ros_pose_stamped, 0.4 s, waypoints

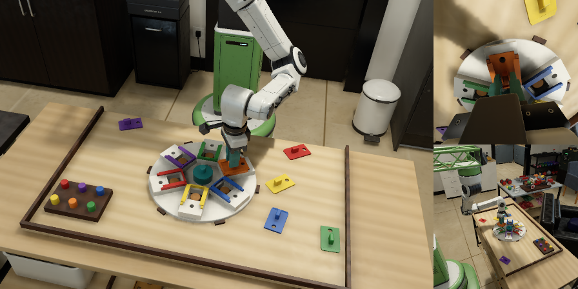R 598 98 74, 0 0 -100, 87 50 0, 19. Base. Camera 1524 223 986, -73 -14 -67, -21 98 3
pose: {position: {x: 0.5982, y: 0.0975, z: 0.0743}, orientation: {x: 0.501, y: 0.865, z: 0.001, w: 0.001}}
gripper: {position: 0.0188}
base: {forward: 0.0000, left: 0.0000, turn_left: 0.000}

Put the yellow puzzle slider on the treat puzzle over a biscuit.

pose: {position: {x: 0.6026, y: 0.1467, z: 0.0904}, orientation: {x: 0.465, y: 0.885, z: 0.001, w: 0.000}}
gripper: {position: 0.0358}
base: {forward: 0.0001, left: 0.0000, turn_left: 0.000}
